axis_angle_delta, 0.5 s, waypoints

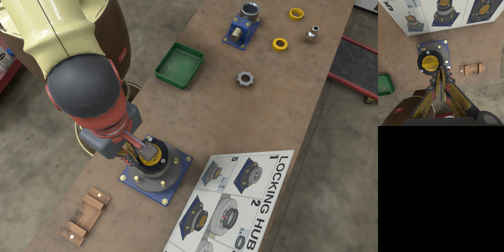R 454 -372 187, 0 -1 -100, -24 -97 1, 4. Camera 629 -487 726, -13 38 -91, 94 35 1

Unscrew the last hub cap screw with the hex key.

position: 0.0 -0.1 -0.6; rotation: -0.33 -0.14 -0.93 1.1; gripper: 0.0
